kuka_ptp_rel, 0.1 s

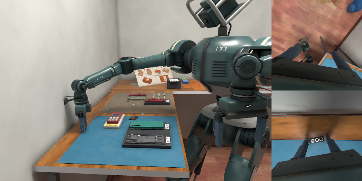R joints 80 44 -93 55 -88 76 -141, 575 -383 15, 1 4 -100, -47 -88 -4, 61. L joints 98 73 -94 125 -86 92 -64, 360 298 150, 0 0 -100, 90 -43 0, 110. Torso joints 376. Base. Camera 883 583 429, -53 -81 -23, -83 55 -4

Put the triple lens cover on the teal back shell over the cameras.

R: GRIP(57.7)
